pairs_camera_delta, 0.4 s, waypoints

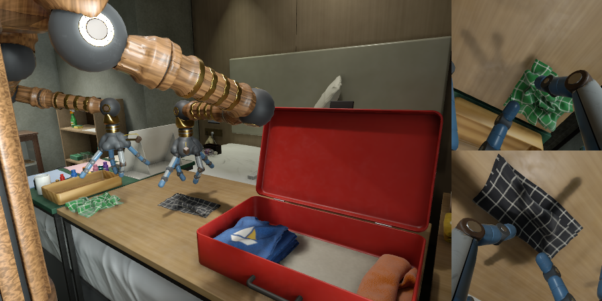R -153 116 1204, 4 97 22, -79 -11 61, 50, tips 0 -35 179, 146 0 157, 0 35 179, -146 0 158. L -475 94 1273, 4 97 23, 64 15 -75, 40, tips 0 30 179, 140 0 163, 0 -30 178, -146 0 157. Base. Camera 502, -4 -97 -23

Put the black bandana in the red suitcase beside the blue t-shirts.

R: position x=+2 y=+98 z=+23 rotation rx=+0.4 ry=-4.0 rz=-0.8 grip=+1 thumb thumb_x=+0 thumb_y=+0 thumb_z=+0 index index_x=+0 index_y=+0 index_z=+0 middle middle_x=+0 middle_y=+0 middle_z=+0 ring ring_x=+1 ring_y=+0 ring_z=+0 | L: position x=+0 y=+0 z=+0 grip=+1 thumb thumb_x=+0 thumb_y=+0 thumb_z=+0 index index_x=+6 index_y=+0 index_z=-6 middle middle_x=+0 middle_y=+0 middle_z=+0 ring ring_x=+0 ring_y=+0 ring_z=+1 | base forward=+0 left=+0 turn_left=+0.0
